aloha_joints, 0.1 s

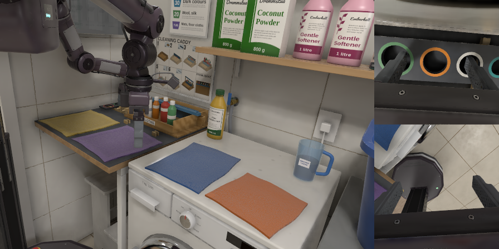R joints 95 56 -111 120 -74 -6 153, 384 -221 1044, 0 0 -100, 0 -100 0, 110. L joints 13 25 41 55 19 -79 64, 336 676 871, -14 18 -97, 77 64 1, 91. Torso joints 901. Base. Camera 367 -879 1321, 21 91 -35, 98 -19 8
[0.229, 0.429, 0.720, 0.962, 0.340, -1.373, 1.124, 0.82, 1.652, 0.983, -1.934, 2.099, -1.290, -0.108, 2.664, 1.00, 0.901, 0.000, 0.000, 0.000]

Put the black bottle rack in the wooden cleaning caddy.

[0.233, 0.429, 0.721, 0.949, 0.338, -1.362, 1.125, 0.82, 1.652, 0.983, -1.934, 2.099, -1.290, -0.108, 2.664, 1.00, 0.901, 0.000, 0.000, 0.000]
